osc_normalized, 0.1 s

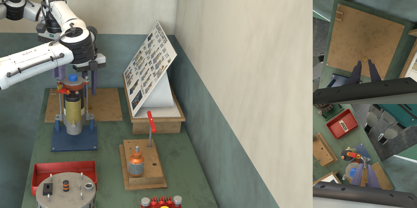R 405 22 251, 0 0 -100, -45 89 0, 19. L 588 152 77, 0 0 -100, 100 0 0, 26. Base. Camera -68 -1226 846, 52 71 -47, 82 -56 7

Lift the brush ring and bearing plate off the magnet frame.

[-0.005, -0.003, 0.012, 0.000, 0.000, 0.000, 0.63, 0.000, 0.000, 0.013, 0.000, -0.002, -0.015, 0.48, 0.000, 0.000, 0.000]
